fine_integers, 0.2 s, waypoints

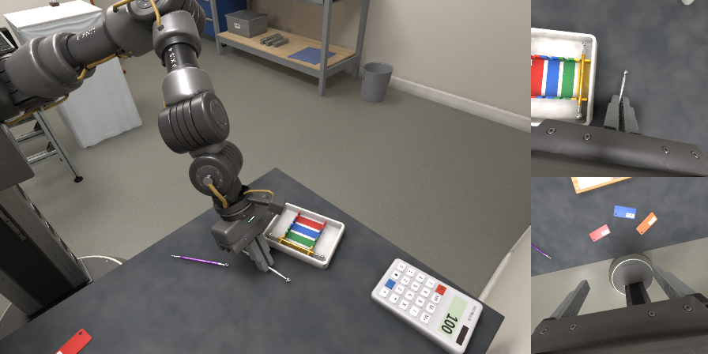R 454 47 210, 0 0 -100, 0 -100 0, 110. L 636 431 15, 40 7 -91, 17 -99 0, 4. Camera 899 231 518, -58 48 -66, 67 74 -5
45413,4724,21042,31412,12,2,11000,63609,43054,1503,-30284,-2549,-6448,437

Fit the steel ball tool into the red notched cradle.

45444,4747,21029,31413,15,-1,11000,63656,43377,3972,-30259,-2678,-6439,42
